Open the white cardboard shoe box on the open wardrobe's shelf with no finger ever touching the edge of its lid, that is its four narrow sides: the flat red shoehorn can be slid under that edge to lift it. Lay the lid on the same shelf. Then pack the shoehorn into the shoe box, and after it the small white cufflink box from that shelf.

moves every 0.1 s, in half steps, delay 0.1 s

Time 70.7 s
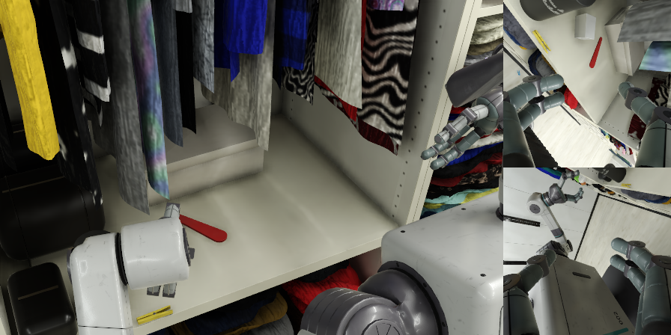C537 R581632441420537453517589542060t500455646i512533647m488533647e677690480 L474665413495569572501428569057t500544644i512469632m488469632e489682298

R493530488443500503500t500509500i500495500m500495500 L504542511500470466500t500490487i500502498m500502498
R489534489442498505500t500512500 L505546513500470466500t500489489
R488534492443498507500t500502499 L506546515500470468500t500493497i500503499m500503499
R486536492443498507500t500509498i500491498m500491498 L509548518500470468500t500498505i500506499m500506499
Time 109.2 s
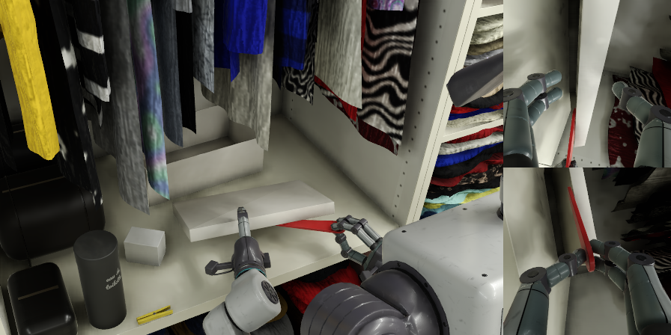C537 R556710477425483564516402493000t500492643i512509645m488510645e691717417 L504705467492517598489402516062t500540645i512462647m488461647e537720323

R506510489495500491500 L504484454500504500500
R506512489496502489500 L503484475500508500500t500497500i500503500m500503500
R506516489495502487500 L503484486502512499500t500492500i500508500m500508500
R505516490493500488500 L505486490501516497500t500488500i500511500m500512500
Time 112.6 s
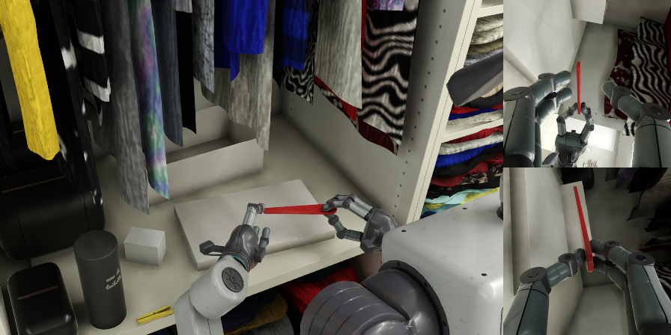C537 R548700485416499554509401512000t500492643i512509645m488509645e683720419 L512696467531517593494402520037t500527646i512473647m488474647e509716324

R477488530 L502496499
hold
hold
hold
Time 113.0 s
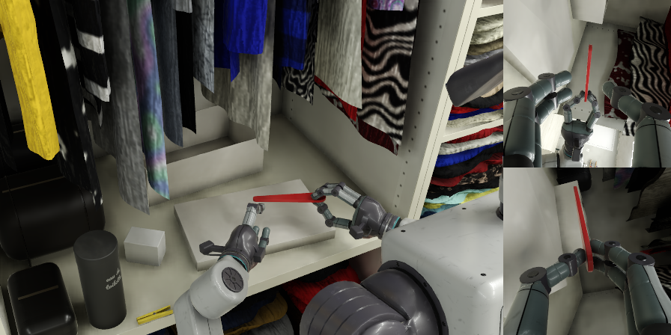C537 R545699489415499553510401513000t500492643i512509645m488509645e680721425 L512696467531517593494402520037t500527646i512473647m488474647e509716324

hold
hold
L509502524500506500500t500495500i500505500m500506500
L519506549500510500500
L523508564500512500500t500495500i500505500
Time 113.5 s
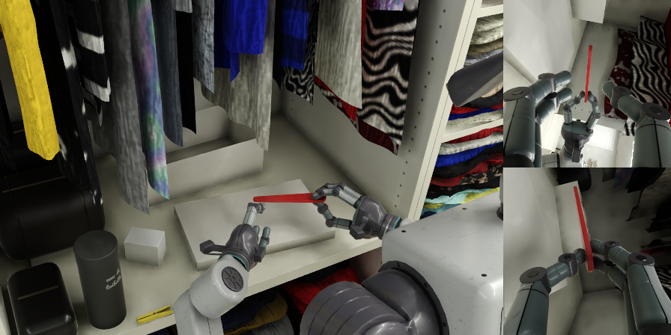C537 R545699489415499553510401513000t500492643i512509645m488509645e680721425 L513697470534517593495402520032t500525646i512475647m488476647e507717330

L525508565500512500500t500495499i500504499m500504499
L523506560502510499500t500499500i500502500m500501500
R501496497 L519504550502508499500
L513502534m500499500
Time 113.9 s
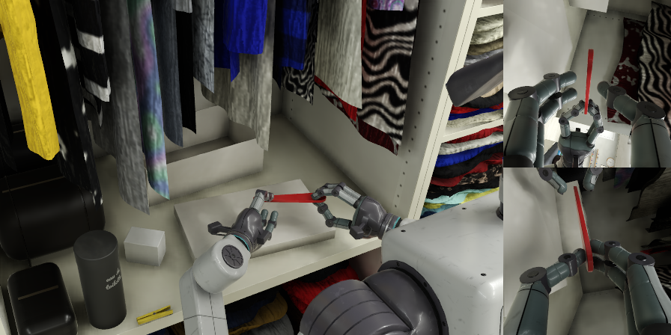C537 R545699489415499553510401513000t500492643i512509645m488509645e680721425 L518699484541516590495402520024t500521645i512480646m488480647e505720344

L510500520
L505498509
L503498501
hold
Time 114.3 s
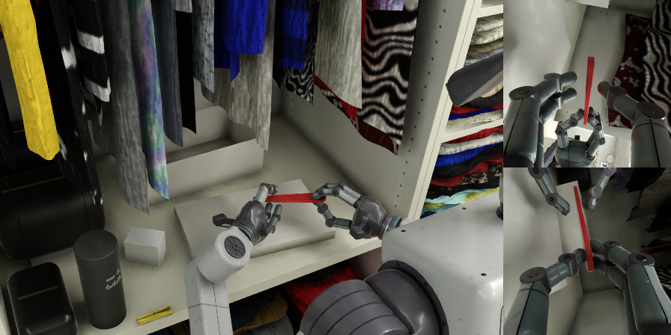C537 R545699489415499553510401513000t500492643i512509645m488509645e680721425 L519699488542516589496402520025t500522646i512480647m488480647e505720347

Lt500497500i500503500m500503500
Lt500495500i500505500m500505500
Lt500495500i500505500m500505500
Lt500495500i500505500m500505500
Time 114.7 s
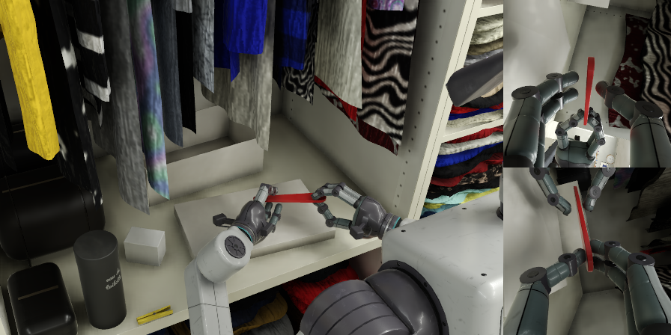C537 R545699489415499553510401513000t500492643i512509645m488509645e680721425 L519699488542516589496402520017t500517646i512484647m488483647e505720347

Rt500516492i500487494 Lt500495500i500505500m500505500
Lt500495500i500505500m500505500
Lt500495500i500505500m500505500
Lt500495500i500505500m500505500
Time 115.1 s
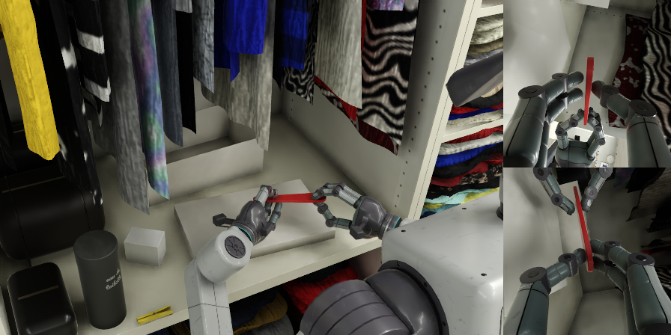C537 R545699489415499553510401513000t500492643i512509645m488509645e680721425 L519699488542516589496402520006t500512646i512489647m488489647e505720347

Lt500495500i500505500m500505500
Lt500499500i500501500m500501500
Lt500491495i500507496m500507496
Lt500482490i500514493m500513493
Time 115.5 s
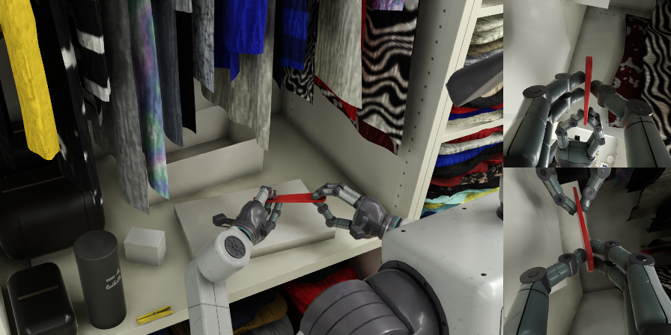C537 R545699489415499553510401513000t500492643i512509645m488509645e680721425 L519699488542516589496402520002t500510646i512491647m488491647e505720347

Lt500476486i500518491m500518491
Lm500517492
Lt500478488
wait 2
Rt500509496i500493497m500492497
Rt500501500i500499500m500499500
Rt500499500i500501500m500501500
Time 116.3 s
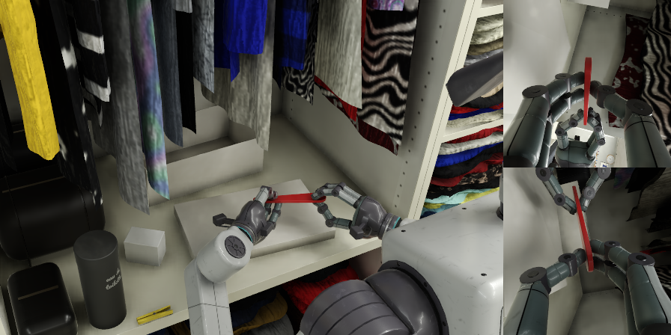C537 R545699489415499553510401513001t500491644i512509645m488510645e680721425 L519699488542516589496402520000t500509645i512491646m488492646e505720347

Rt500498500i500502500m500501500
Rt500498499i500502499m500502499
Rt500498500i500503500
Rt500490501i500509501m500509500
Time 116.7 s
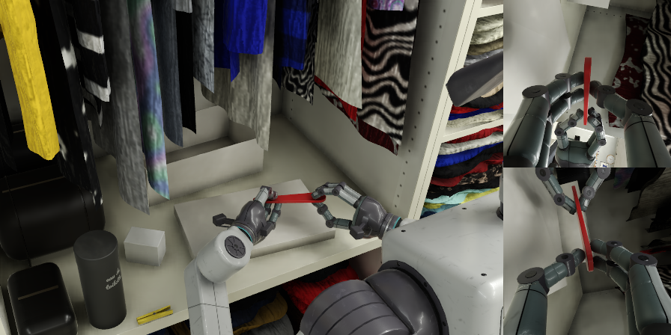C537 R545699489415499553510401513006t500489643i512512645m488512645e680721425 L519699488542516589496402520000t500509645i512491646m488492646e505720347

Rt500488501i500511501m500510501
Rt500489501m500509501
Rt500494501
Ri500503501
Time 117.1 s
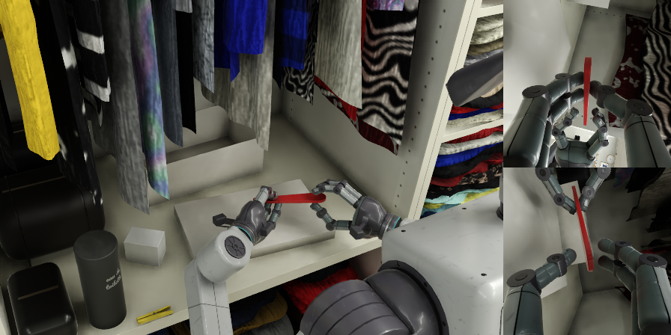C537 R545699489415499553510401513029t500476645i512522646m488522646e680721425 L519699488542516589496402520000t500509645i512491646m488492646e505720347

hold
R516494492t500499500i500501500
R544492476500502500500m500501501
R565486468500504500500 L492488514497494499500e501502519
R569478469500508500500m500501500 L476472537494484496500
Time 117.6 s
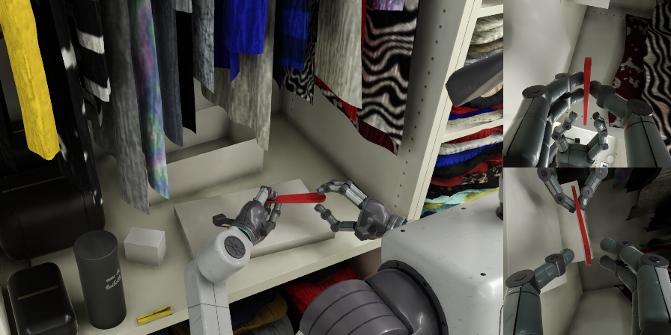C537 R551698486416499554509401513031t500475645i512523646m488523647e687719419 L519700488542516589496402520000t500509645i512491646m488492646e505720348

R568470476501510502500e548478452 L461462556493478494500
R566464483501512502500e542476454 L455462562493476494500
R551470489500512500500 L454466563495476493500
R527480492 L452464564496476495500
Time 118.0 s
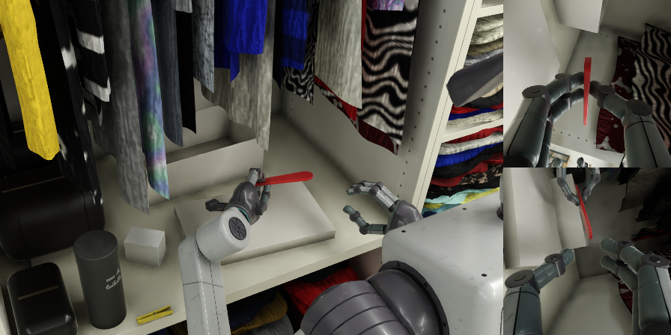C537 R565692482420499560511401512031t500475645i512524646m488524646e697713409 L510693500528519594488403523000t500509645i512491646m488492646e503719361

L451470562496476495500
R500498500 L447474563496476495500
L445480564496478495500e510488571
L445482562498480494500
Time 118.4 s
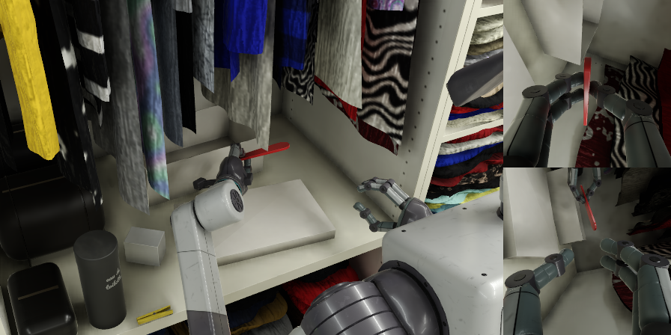C537 R567691482421499561511401512031t500475645i512524646m488524646e697713408 L499687514513521597480405523000t500509645i512491646m488492646e503717376

L443486563498480494500
L442490565498482494500
L444492567497484497500
L445496568493488498500
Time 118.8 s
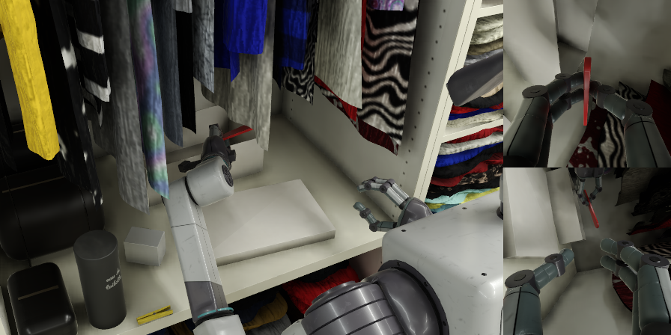C537 R567691482421499561511401512031t500475645i512524646m488524646e697713408 L486686529501522597473406522000t500509645i512491646m488492646e503711390

L448498570490492497500
L451500573489494498500
L453504574487498499500
L455506577485500499500e486420580
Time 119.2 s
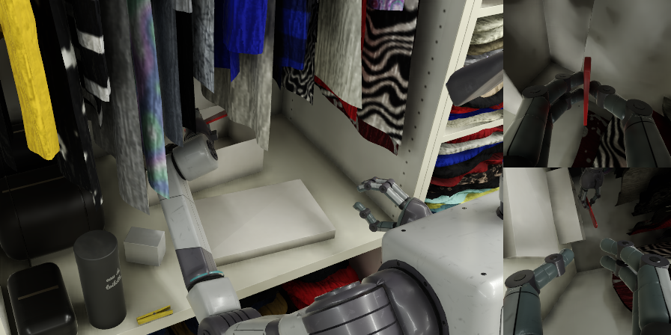C537 R567691482421499561511401512031t500475645i512524646m488524646e697713408 L475686545496529595470408527000t500509645i512491646m488492646e499699405

L467504558487500499500e493430565
L487500527
L496498501498500501500
hold
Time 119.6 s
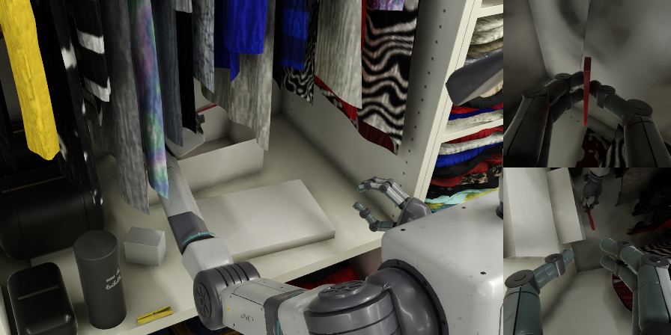C537 R567691482421499561511401512031t500475645i512524646m488524646e697713408 L469688555496537593470411534000t500509645i512491646m488492646e498691413

hold
hold
R501500497 L500498500
R499514498e473522459 L500514500e469502497
R500530500e451544424 L500534500499500498500e440516489
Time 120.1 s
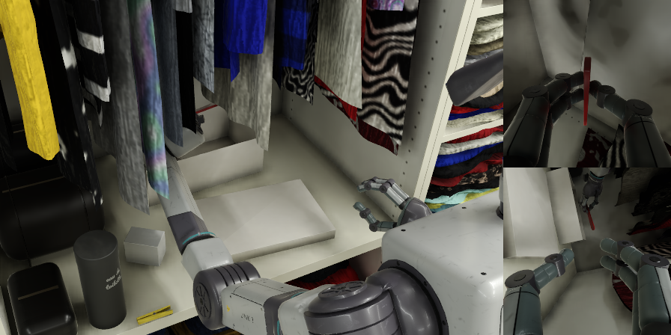C537 R567691482421499561511401512031t500475645i512524646m488524646e695715404 L469688555497536593470411534000t500509645i512491646m488492646e495691412

R500540500497500499500e450552427 L497548497497500499500e433530487
R500530500500500500500e458544446 L499528498e439526491
R501510497e465528460 L503502497e452508493
R504494494e475510475 L504482494503502501500e471490496
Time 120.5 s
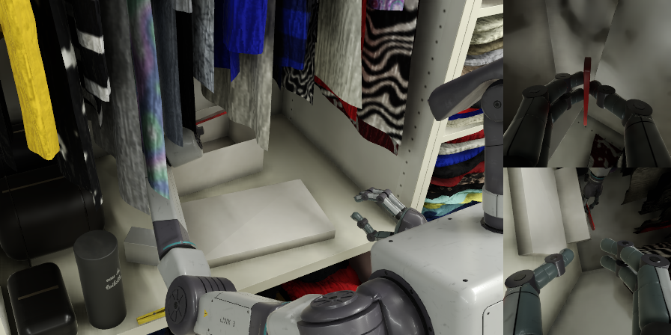C537 R566699482421499561511401513031t500475645i512524646m488524646e686723390 L468697555496538593469411535000t500509645i512491646m488492646e482696409

hold
hold
R500502500
hold
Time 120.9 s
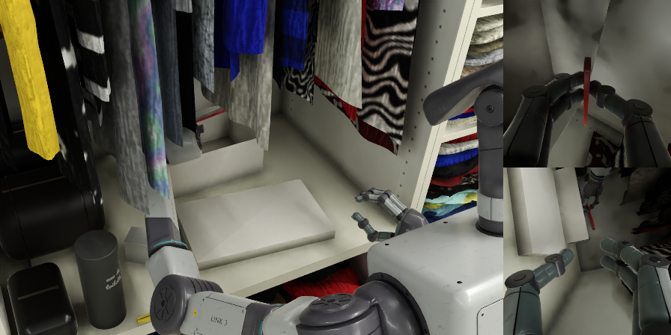C537 R567698481421499561511401512031t500475645i512524646m488524646e685723388 L469695555497537593470411534000t500509645i512491646m488492646e481695409

L500504506494498502500
L499514520484494504500
L497522527478494504500t500479489i500518491
R504498499 L496530527474494504500
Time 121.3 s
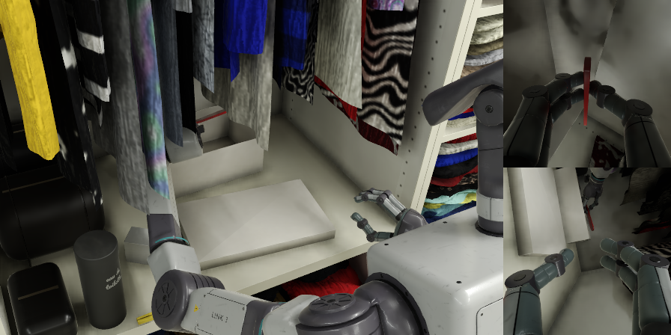C537 R567698482421499561511401512031t500475645i512524646m488524646e685723389 L468698558494543590471413540000t500509645i512491646m488492646e483690414

L494538524474494499500
L495542521473496497500
L492550514474498495500
L491554505477500490500
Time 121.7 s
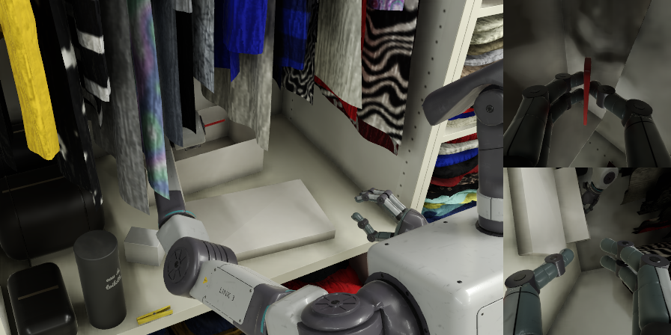C537 R567698482421499561511401512031t500475645i512524646m488524646e685723388 L466707563492560580469423555000t500509645i512492646m488492646e488680424

L494550500483500489500
L499534496
L502522495
L502520495
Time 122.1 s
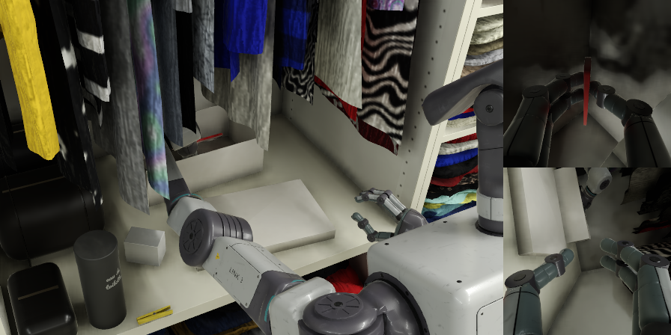C537 R567698482421499561511401512031t500475645i512524646m488524646e685723388 L465718564496568573465430562000t500509645i512492646m488492646e492675429

L502512495t500489495i500509496m500509496
Lt500501500i500501500m500501500
Li500499500m500499500
L502496495t500501500i500498500m500498500
